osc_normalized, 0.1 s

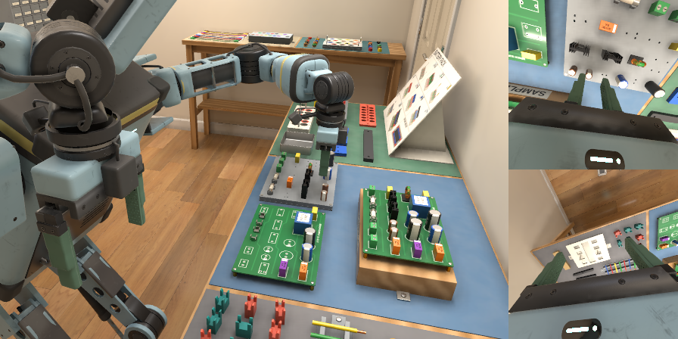R 380 -282 1118, 0 0 -100, 0 100 0, 110. L 530 351 933, 0 0 -100, -11 99 0, 29. Base. Camera 664 -590 1423, -29 83 -47, 94 33 2

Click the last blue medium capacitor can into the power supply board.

[0.000, 0.000, 0.000, 0.000, 0.000, 0.000, -1.00, -0.002, 0.112, -0.003, 0.000, 0.000, 0.000, 0.47, 0.000, 0.000, 0.000]
